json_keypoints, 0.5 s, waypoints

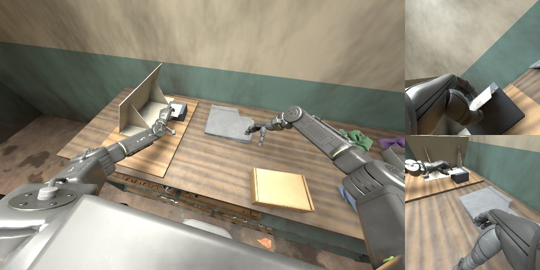R 563 -122 949, -51 29 -81, 76 60 -26, 81, tips 12 -10 103, 18 89 104, 4 89 105, -11 90 103, -24 88 86. L 669 353 901, 73 5 -68, -68 -5 -73, 27, tips 13 -20 104, 20 -59 105, 5 -59 105, -8 -33 55, -18 -33 50. Base. Head 15 53. Camera 127 19 1488, 58 15 -80, 25 -97 0
{"right": {"points": [623.9, -156.5, 1046.7, 525.1, -152.1, 962.2, 601.4, -92.2, 935.8], "thumb": [12.5, -10.4, 103.1], "index": [17.8, 88.7, 104.0], "middle": [3.7, 89.3, 104.9], "ring": [-10.8, 90.4, 102.5], "little": [-23.6, 88.0, 85.6]}, "left": {"points": [581.3, 346.9, 983.4, 652.6, 352.0, 884.3, 684.5, 354.4, 918.4], "thumb": [12.5, -19.8, 104.5], "index": [20.1, -59.0, 105.5], "middle": [5.1, -59.2, 105.3], "ring": [-7.9, -33.4, 55.5], "little": [-17.8, -32.6, 49.9]}, "base": [0.0, 0.0, 0.000], "head": [0.254, 0.919]}

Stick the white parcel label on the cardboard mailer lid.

{"right": {"points": [624.1, -156.6, 1046.5, 525.2, -152.1, 962.1, 601.5, -92.2, 935.8], "thumb": [13.1, -10.6, 103.2], "middle": [3.7, 89.4, 104.9], "little": [-23.9, 88.2, 85.6]}, "left": {"points": [580.9, 345.8, 985.5, 652.1, 350.9, 886.2, 684.2, 353.3, 920.5], "thumb": [12.7, -19.4, 104.7], "index": [20.1, -58.9, 105.5], "middle": [5.1, -59.4, 105.3], "ring": [-7.9, -33.4, 55.6], "little": [-17.6, -32.6, 49.8]}, "base": [-0.1, -0.1, 0.000]}
